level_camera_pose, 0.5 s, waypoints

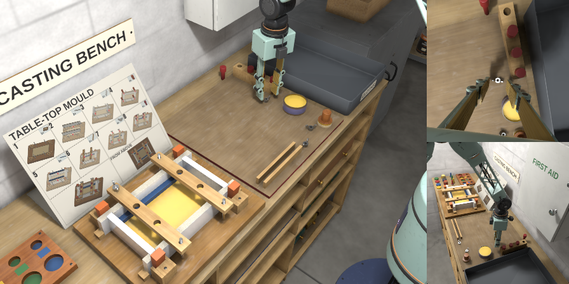R 194 929 1223, 0 100 0, 88 0 47, 52. Camera 996, 0 70 72, 100 0 0
R549732556500600500588500547052

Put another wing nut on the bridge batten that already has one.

R549738556500600500588500547052
